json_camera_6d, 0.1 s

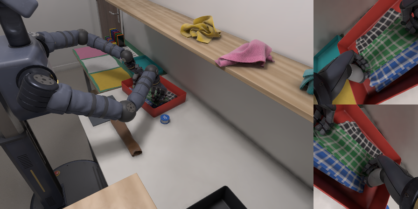R -10 -35 1250, -19 88 44, 64 -23 73, 12, tips 15 34 124, 21 61 125, 4 62 125, -13 61 122, -28 62 110. L -134 -130 1365, -23 85 48, -79 13 -61, 12, tips 15 -34 124, 21 -61 125, 4 -62 125, -12 -58 121, -28 -62 109. Base. Camera 1588, 1 -78 -62
{"right": {"position": [-0.010, -0.035, 1.250], "rotation": [-0.743, -0.423, 0.518, 0.641, -0.228, 0.733], "gripper": 0.012, "thumb": [0.015, 0.034, 0.124], "index": [0.021, 0.061, 0.125], "middle": [0.004, 0.062, 0.125], "ring": [-0.013, 0.061, 0.122], "little": [-0.028, 0.062, 0.110]}, "left": {"position": [-0.134, -0.130, 1.365], "rotation": [0.576, 0.513, -0.637, -0.785, 0.129, -0.606], "gripper": 0.012, "thumb": [0.015, -0.034, 0.124], "index": [0.021, -0.061, 0.125], "middle": [0.004, -0.062, 0.125], "ring": [-0.012, -0.058, 0.121], "little": [-0.028, -0.062, 0.109]}, "base": [0.000, 0.000, 0.000]}

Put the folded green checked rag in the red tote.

{"right": {"position": [-0.010, -0.037, 1.247], "rotation": [-0.743, -0.424, 0.518, 0.641, -0.228, 0.733], "gripper": 0.019, "thumb": [0.015, 0.031, 0.124], "index": [0.021, 0.064, 0.125], "middle": [0.004, 0.063, 0.126], "ring": [-0.013, 0.063, 0.121], "little": [-0.028, 0.064, 0.110]}, "left": {"position": [-0.134, -0.132, 1.362], "rotation": [0.575, 0.513, -0.637, -0.785, 0.128, -0.605], "gripper": 0.019, "thumb": [0.015, -0.030, 0.124], "index": [0.021, -0.064, 0.125], "middle": [0.004, -0.063, 0.125], "ring": [-0.012, -0.063, 0.121], "little": [-0.028, -0.065, 0.109]}, "base": [0.000, 0.000, 0.000]}
